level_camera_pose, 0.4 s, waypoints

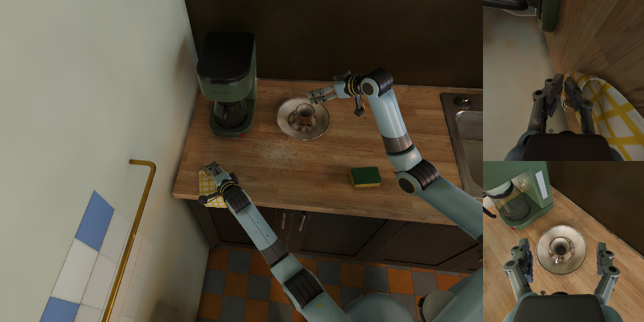R 229 819 786, -49 65 58, 76 0 65, 104. L -178 1007 593, -48 37 80, 19 93 -31, 3. Camera 1034, -5 85 52, 100 6 0
R557705447451565558576500565104 L455752398452537580519593469003

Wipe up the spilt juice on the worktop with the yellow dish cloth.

L452753397451537579519593469000
